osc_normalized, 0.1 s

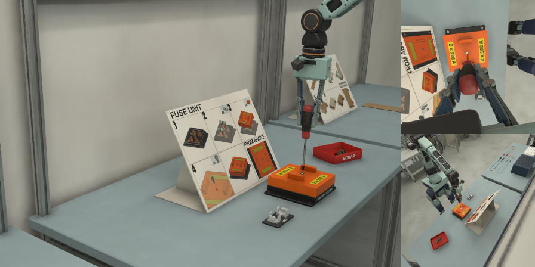R 450 -65 232, 1 1 -100, -99 -16 -1, 28. Base. Camera -148 1289 610, 56 -78 -29, -81 -59 2

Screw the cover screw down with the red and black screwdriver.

[-0.003, -0.002, 0.000, 0.002, -0.005, 0.339, 0.72, 0.000, 0.000, 0.000]
